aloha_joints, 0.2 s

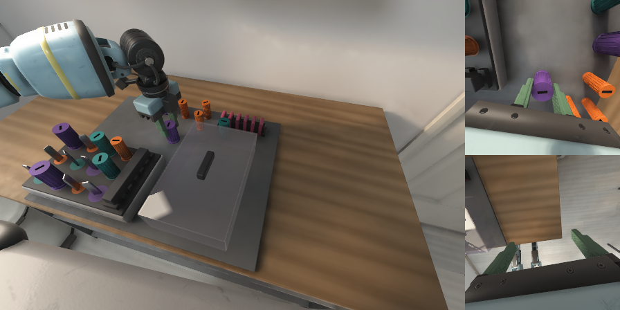R joints 14 133 42 112 133 -88 44, 411 -282 1083, 0 0 -100, 0 -100 0, 110. L joints 126 46 -97 91 -88 85 -59, 568 272 838, 0 0 -100, 97 -24 0, 37. Torso joints 329. Base. Head 11 52. Camera 213 15 1222, 60 12 -79, 20 -98 0
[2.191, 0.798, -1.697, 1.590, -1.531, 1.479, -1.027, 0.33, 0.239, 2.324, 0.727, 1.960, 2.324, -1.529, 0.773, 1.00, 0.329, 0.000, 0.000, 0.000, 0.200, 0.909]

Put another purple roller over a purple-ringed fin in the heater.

[2.203, 0.797, -1.692, 1.590, -1.524, 1.497, -1.026, 0.00, 0.239, 2.324, 0.727, 1.960, 2.324, -1.529, 0.773, 1.00, 0.329, 0.000, 0.000, 0.000, 0.199, 0.908]
